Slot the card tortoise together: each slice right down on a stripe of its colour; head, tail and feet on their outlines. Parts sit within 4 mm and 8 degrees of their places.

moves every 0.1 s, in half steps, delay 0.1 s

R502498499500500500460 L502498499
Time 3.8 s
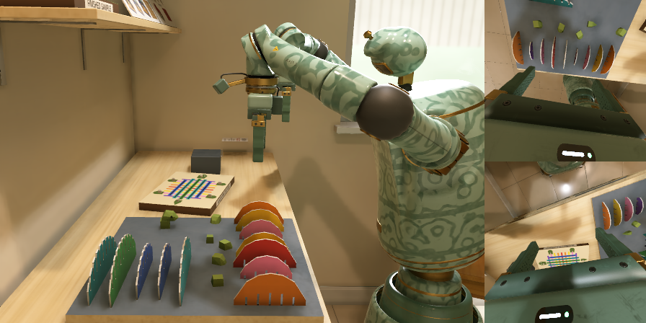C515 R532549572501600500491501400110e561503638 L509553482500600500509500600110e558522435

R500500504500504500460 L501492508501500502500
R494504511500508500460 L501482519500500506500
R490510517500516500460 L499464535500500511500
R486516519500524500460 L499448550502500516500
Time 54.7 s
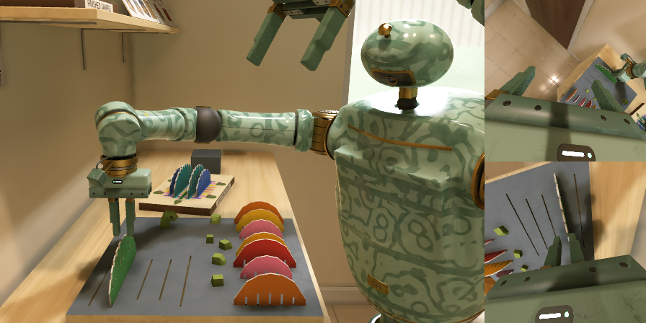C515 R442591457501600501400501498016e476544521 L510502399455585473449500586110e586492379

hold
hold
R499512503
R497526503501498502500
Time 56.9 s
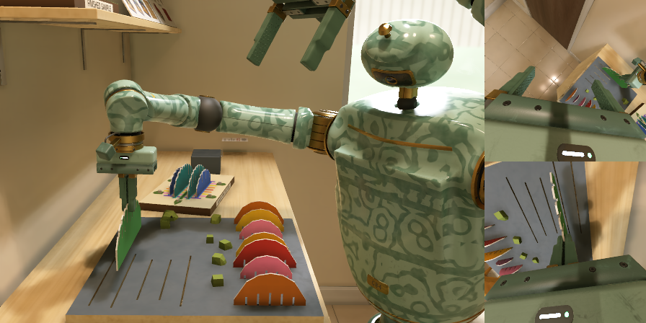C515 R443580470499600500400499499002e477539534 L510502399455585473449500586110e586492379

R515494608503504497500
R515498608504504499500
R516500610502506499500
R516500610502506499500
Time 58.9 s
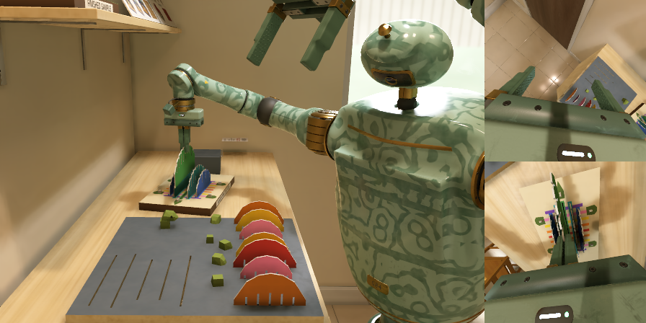C515 R457578588501600504401501517002e524547599 L510502399455585473449500586110e586492379

R505544550e523492508
R503538523
R501522508
hold
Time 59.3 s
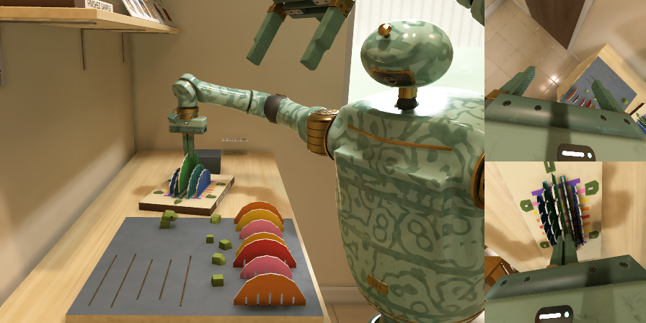C515 R458587599501600505402500519002e529546601 L510501399455585473449500586110e586492379

hold
hold
R505504496499500498500
R507510495
R506512498
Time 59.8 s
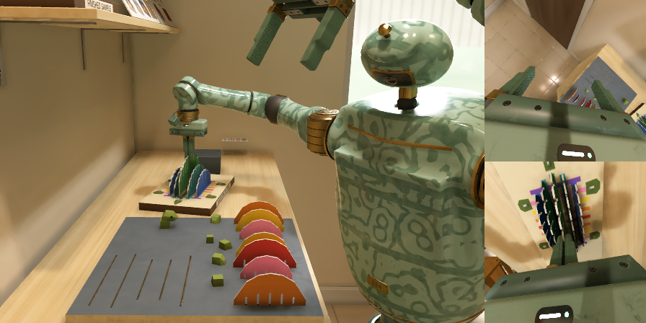C515 R458589599502600505402501519002e529546601 L510502399455585473449500586110e586492379

R504510500
R503508501
R503506501
R502504499
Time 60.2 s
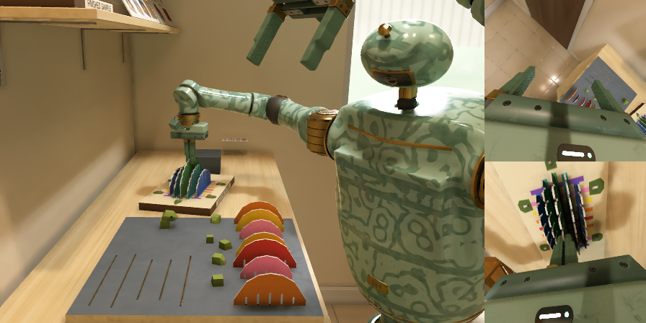C515 R459591599502600505402501519002e530546602 L510502399455585473449500586110e586492379

R498502501
R499502498
R501504497
hold
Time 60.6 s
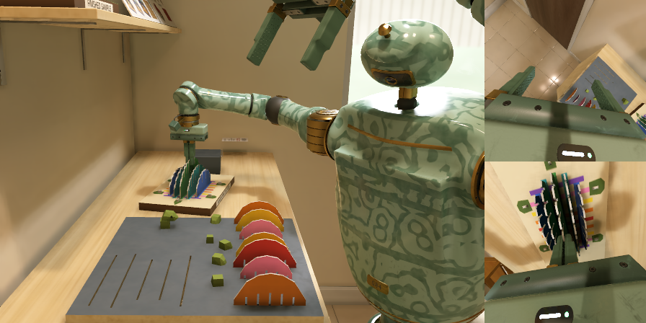C515 R459592599502600505402501519002e530547602 L510502399455585473449500586110e586492379

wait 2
R502500499
R501502497497500499500
R502504499496500500500
R501508502494500500500
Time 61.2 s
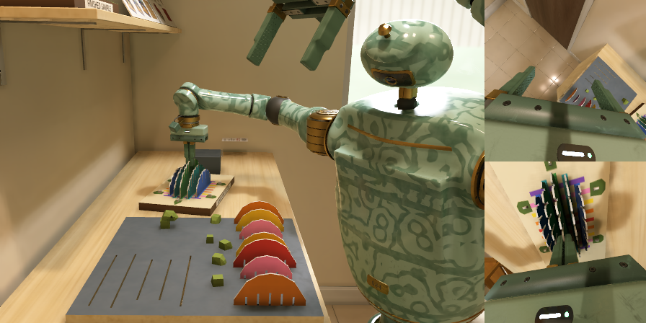C515 R459593599502600504402501519002e530547602 L510502399455585473449500586110e586492379

R503512503494500500500
R503512501
R503512501
R500510500
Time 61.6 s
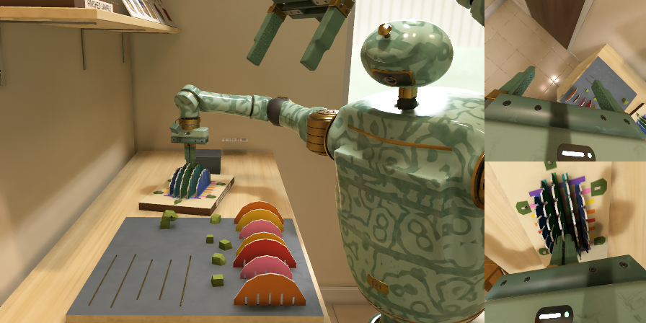C515 R459595599501600501402501519002e531547602 L510502399455585473449500586110e586492379

hold
R502502499
hold
hold
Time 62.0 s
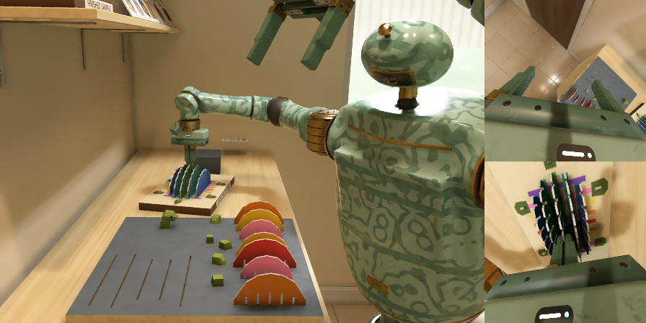C515 R459596600501600500402501519002e531548602 L510502399455585473449500586110e586492379

R502502499500500500514
hold
hold
hold
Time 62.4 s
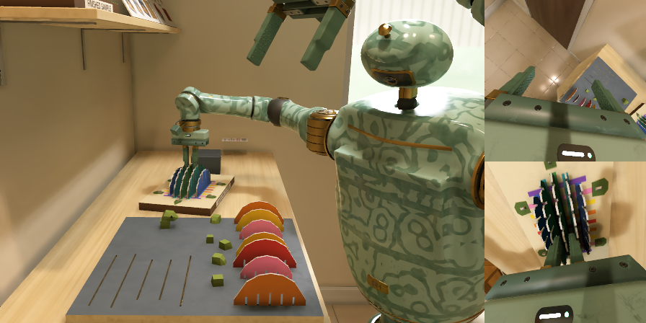C515 R459596599501600500402501519016e532548602 L510502399455585473449500586110e586492379

R500496500
R500480500
R502464495
R508458471502504499500e497496499
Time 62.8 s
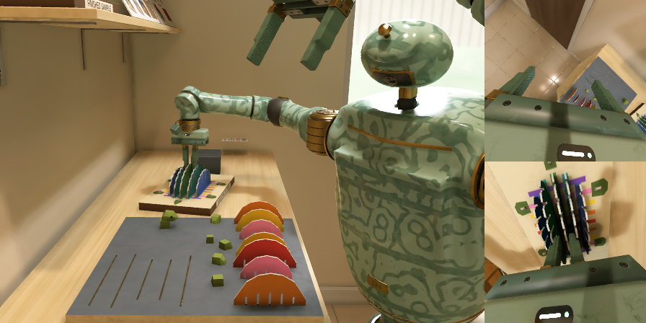C515 R459595599501600500402501519016e531547602 L510502399455585473449500586110e586492379

R515462440502512499500e500502500
R520480415500520500500e503506501
R522498399498526501500e496510500
R523506392497528499500e488514496
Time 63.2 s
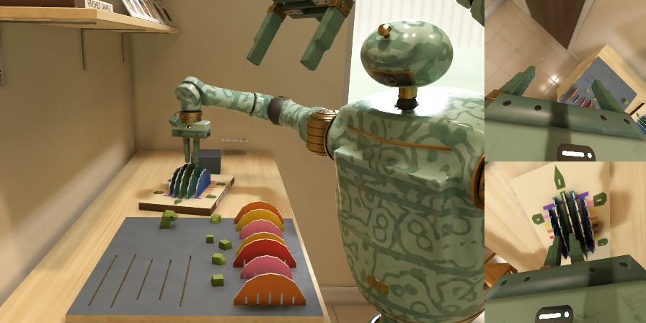C515 R462588588501600501404501527016e531547602 L510502399455585472449500586110e586492379

R523506392499528498500e480510493
R523506390499528498500e470510490
R521504390498528501500e462506485
R523502392498528501500e457502483
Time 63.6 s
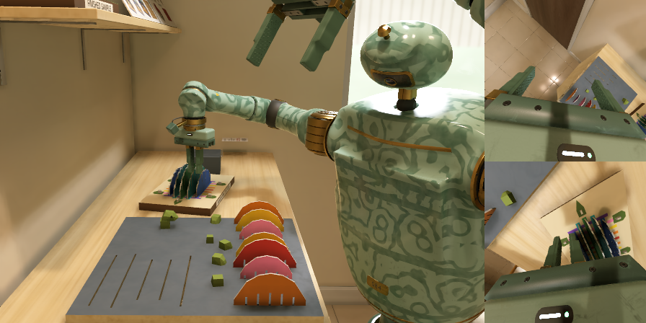C515 R466589564501600501411501546016e527550601 L510502399455585473449500586110e586492379

R523506392497526499500
R521504390497524499500
R523504392498524501500
R527504390498524501500
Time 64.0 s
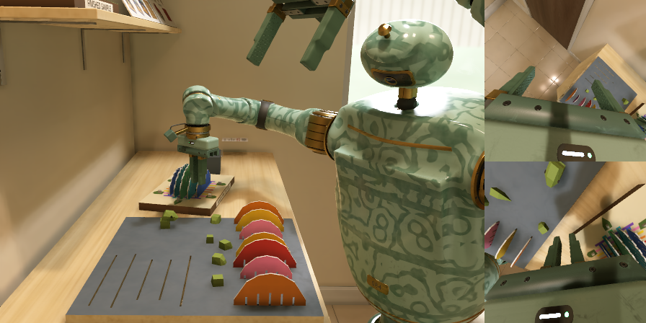C515 R471590541501600501422500563016e517549596 L510502399455585472449500586110e586492379

R530504391497522499500
R530504393497522499500
R533504394500522500500e429482436
R537504394500520500500
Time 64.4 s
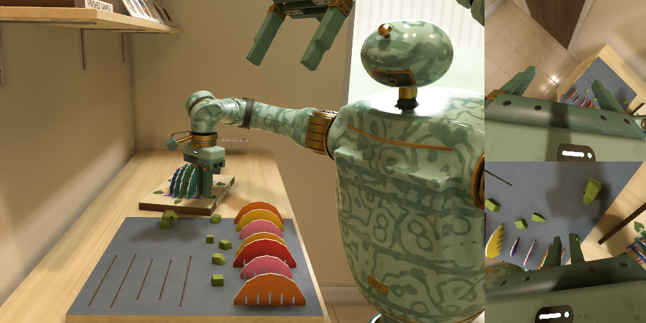C515 R477591518501600501434500575016e502547585 L510502399455585472449500586110e586492379

R540502396498520501500
R544504396497522499500
R548504399497522499500
R550504400497522499500
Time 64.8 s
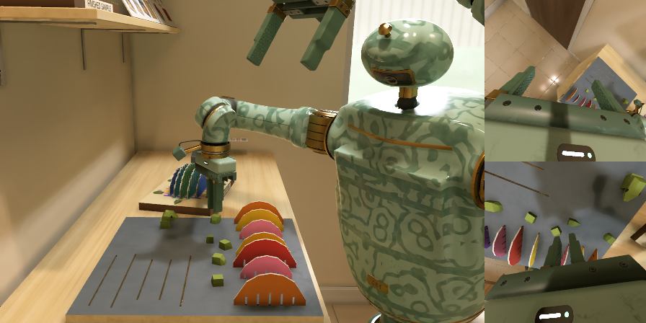C515 R486592495500600501447499585016e487544567 L510502399455585472449500586110e586492379

R553504401498522501500
R556504402498522501500
R558504403497524499500
R559504405499524498500
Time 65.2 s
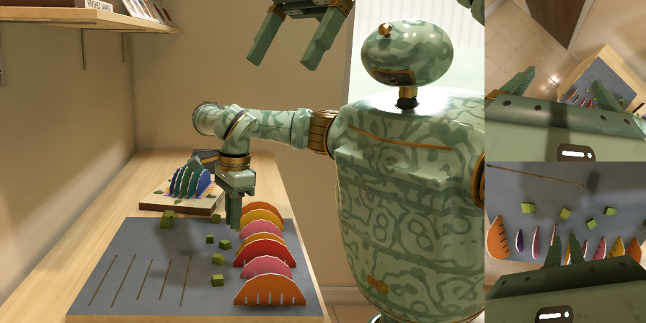C515 R497593474500600501461499592016e478545544 L510502399455585472449500586110e586492379

R562504406499524498500
R563506406498526501500
R562506408498528501500
R560504413497528499500
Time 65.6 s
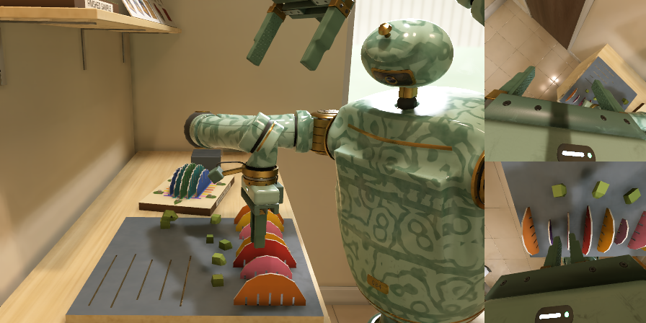C515 R511594454500600501479499598016e476548517 L510502399455585472449500586110e586492379

R556506419497524499500
R544508437500516500500
R529510458500508500500
R513506480
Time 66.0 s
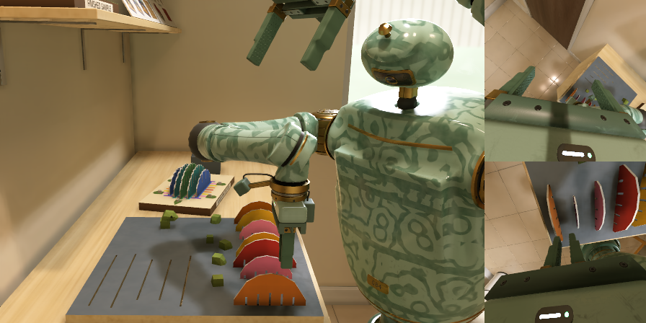C515 R522595437500600501496499600016e482550497 L510502399455585473449500586110e586492379

R504502494
hold
hold
R500510500498502501500
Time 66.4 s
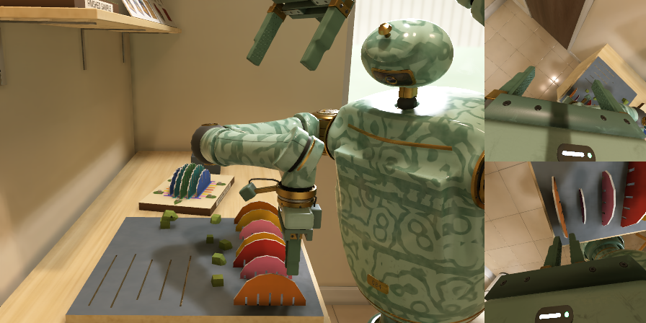C515 R524596435500600501498499600016e483550494 L510502399455585473449500586110e586492379

R498520501
R498524501
R498522501
R500514500
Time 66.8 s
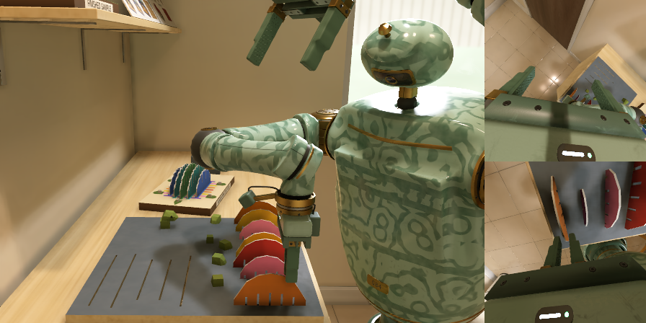C515 R524600435500600500498500600016e483553495 L510502399455585473449500586110e586492379

hold
R503500501
hold
R501498502499500498484
R500498500
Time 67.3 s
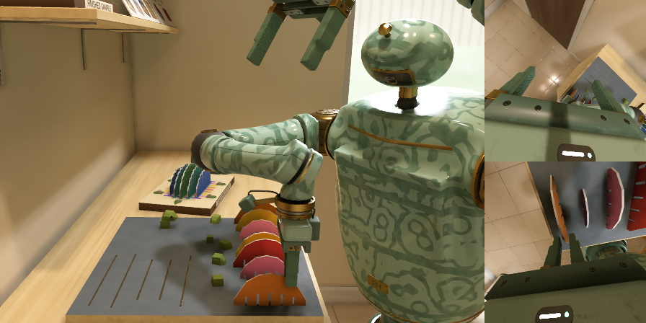C515 R524602435500600500498500600016e483554495 L510502399455585473449500586110e586492379

hold
hold
R500496500
R501482502
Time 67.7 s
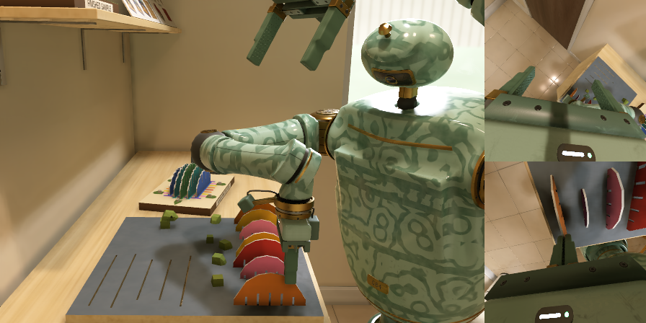C515 R523602435501600500498500600002e483554495 L510502399455585473449500586110e586492379

R501462502
R497436510
R489418522
R477420544501502502500
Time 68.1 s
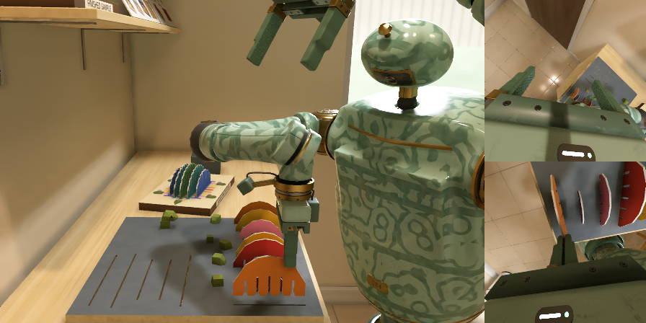C515 R523591436501600499498501600002e482549496 L510502399455585473449500586110e586492379

R463432564501504502500
R452450580500504500500
R448468590502504499500
R445482593502504499500
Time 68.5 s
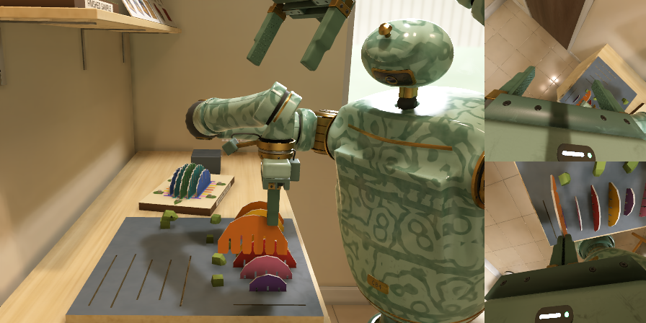C515 R514578450500600499501501600002e478539510 L510502399455585473449500586110e586492379

R445492593502504499500
R445496595501504502500
R446498597501504502500
R449498598502504499500
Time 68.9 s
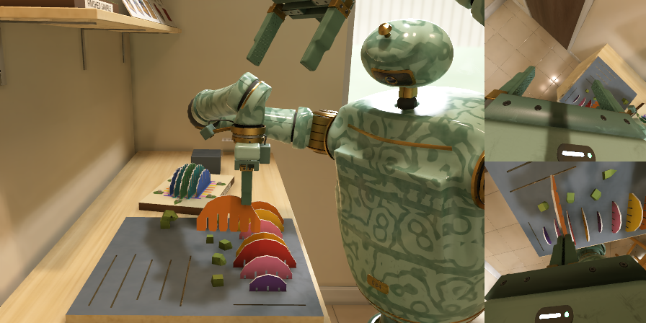C515 R501576470500600499504501600002e477538535 L510502399455585473449500586110e586492379

R451498599502504499500
R453500598503504501500
R454500600503504501500
R457498603
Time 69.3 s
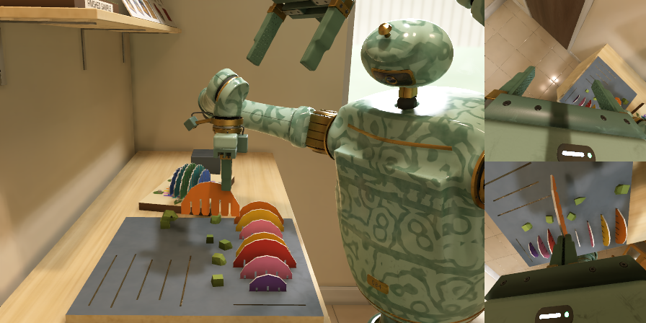C515 R490576491500600499507501600002e483539560 L510502399455585473449500586110e586492379

R462498604500504500500
R464500605
R470500607503504501500
R472500608503504501500
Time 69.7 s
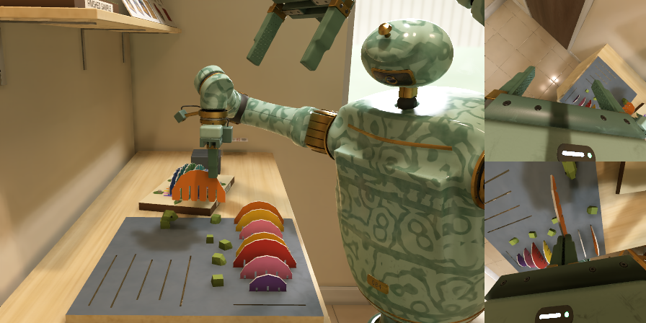C515 R482575514500600498509502600002e497542580 L510502399455585473449500586110e586492379

R474498607503504501500
R477498608502504499500
R479498610502504499500
R482500611503504501500
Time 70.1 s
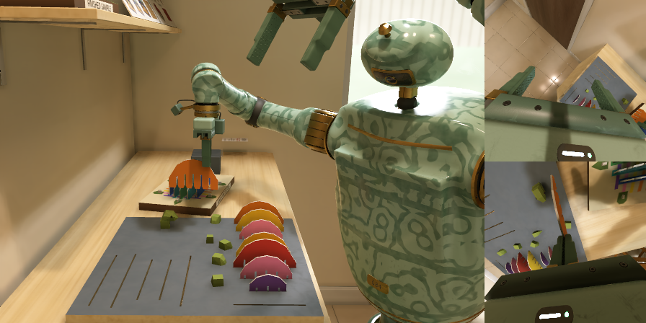C515 R476575537500600498512502599002e512547593 L510502399455585473449500586110e586492379

R484500610503504501500
R485498612503504501500e562486525
R485496612503504501500e560470521
R485496612503506501500e556462516
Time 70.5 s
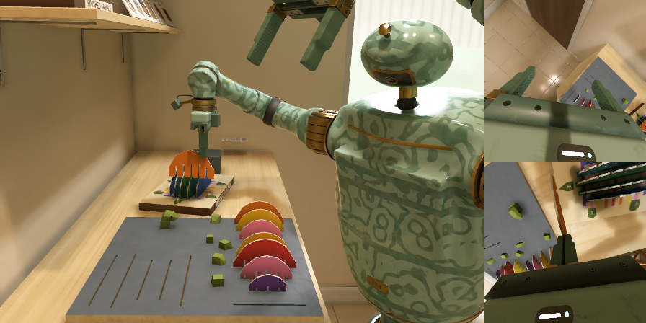C515 R472575561500600499515501599002e526548600 L510502399455585473449500586110e586492379

R484496610503506501500e543468511
R484496605503504501500
R485496597503504501500
R487502576
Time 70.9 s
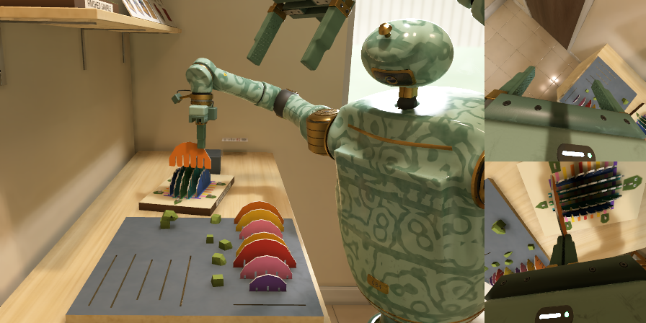C515 R469574583500600499518501598002e536542603 L510502399455585473449500586110e586492379

R490506551
R496504527
hold
R501500502
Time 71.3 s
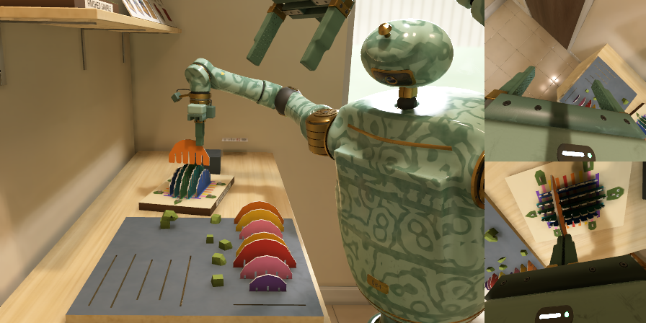C515 R467575592500600499519501598002e537540603 L510502399455585473449500586110e586492379

hold
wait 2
R498510501
R496520500499500498500
R497528499
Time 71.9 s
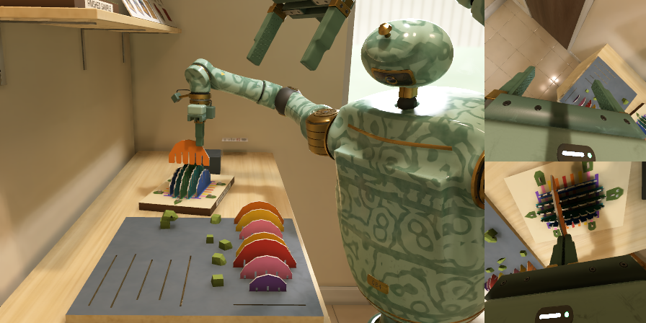C515 R467576593500600500519500598002e537540603 L510502399455585473449500586110e586492379

R500534500
R502536499
R502536499
R502534499e505520502
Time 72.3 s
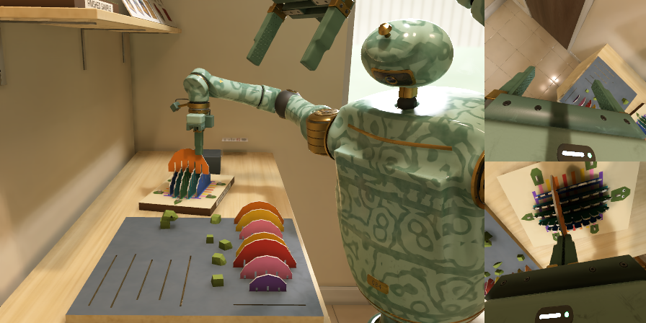C515 R466583592501600499519500598002e537542603 L510502399455585473449500586110e586492379

R500534500
R500534500
R502534499
R503532501
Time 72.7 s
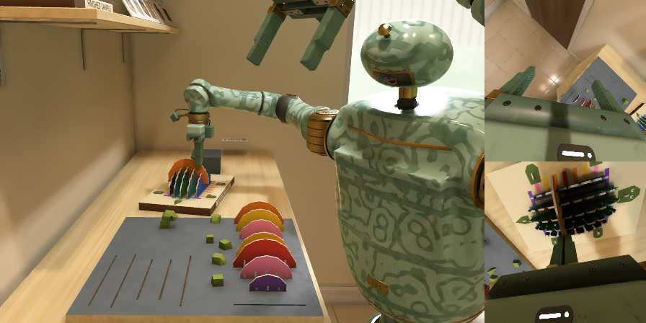C515 R466591592501600500519500598002e538546604 L510502399455585473449500586110e586492379

R502526499
R502514499
hold
hold
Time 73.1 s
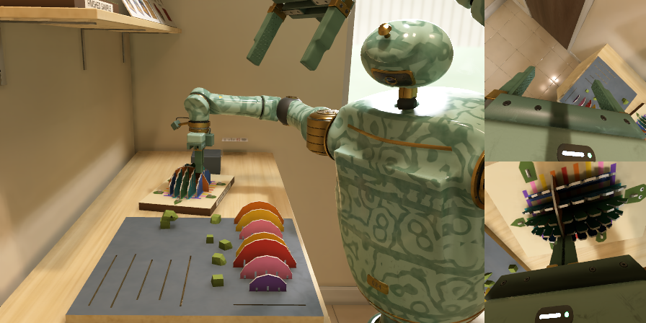C515 R467596592500600500519500598002e539547604 L510502399455585473449500586110e586492379

hold
hold
hold
R500500500500500500510
R500500500500500500507
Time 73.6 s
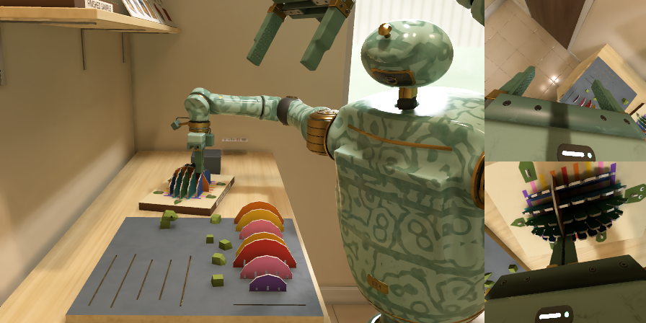C515 R467596592500600500519500598002e539547604 L510502399455585473449500586110e586492379

hold
hold
R501492502
R502476499
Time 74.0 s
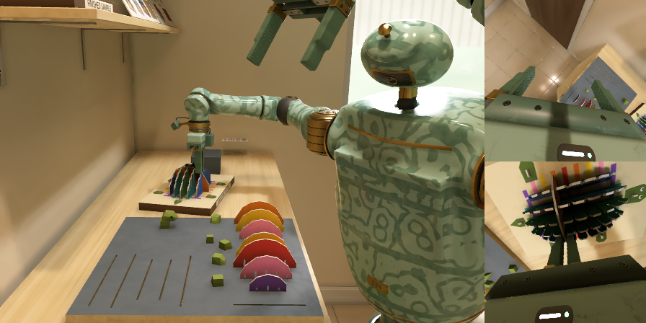C515 R467596592500600500519500598008e539547604 L510502399455585473449500586110e586492379

R504466483
R509468453500496500500e493498499
R514478423500494500500e493502499
R518490405500492500500e486506497
